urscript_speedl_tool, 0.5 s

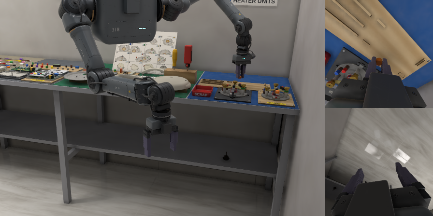R 4 534 1059, 0 100 0, -86 0 -50, 94. L 460 459 1874, 0 100 1, 97 0 26, 19. Base. Camera 531, 1 34 94, 100 -2 0

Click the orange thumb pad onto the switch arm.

speedl(in_tool([0.000, 0.000, 0.000, 0.00, 0.00, 0.00]), a=5) # right
rq_move(0) # right
speedl(in_tool([-0.196, -0.138, -0.029, -0.01, 0.00, 0.02]), a=5) # left
rq_move(229) # left
set_base([0.000, 0.000, 0.000])
